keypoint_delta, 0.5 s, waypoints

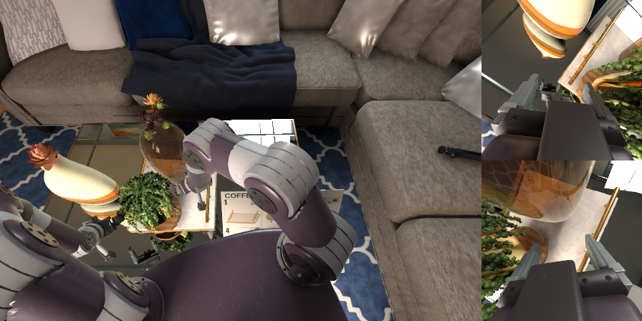R -202 820 411, -35 85 39, 82 7 56, 90. L -470 814 247, -19 84 51, 88 -9 47, 90. Base. Camera 982, 0 85 53, 100 0 0

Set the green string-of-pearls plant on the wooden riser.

R495506500494497497500499504 L506508504505502500498502495 B500500500
